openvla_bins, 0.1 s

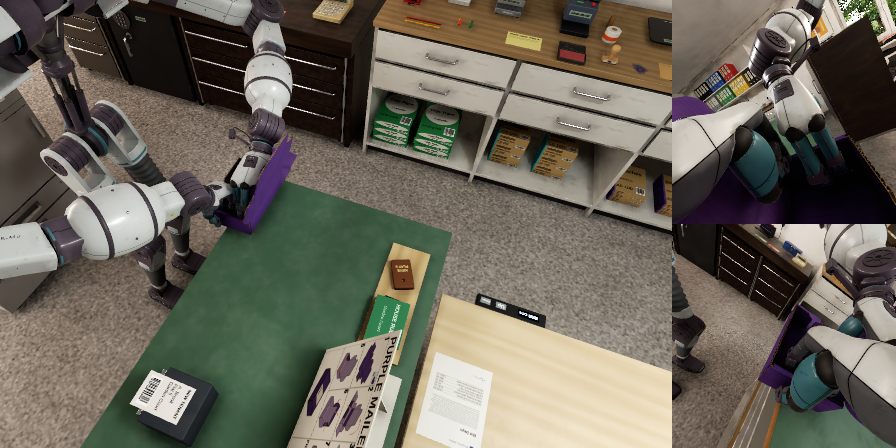R -336 -19 1250, -5 63 77, 37 -71 60, 12, tips 21 41 153, 30 73 155, 6 74 154. L -264 -35 1209, -14 90 42, 11 -41 91, 0, tips 30 -53 100, 26 -59 153, 8 -55 93. Base. Camera 1879, 3 -59 -81

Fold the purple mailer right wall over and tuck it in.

128 128 128 128 128 128 59 128 128 128 128 129 128 128 129 128 128 128 128 128 128 128 0 128 128 128 128 128 128 128 128 128 128 128 128
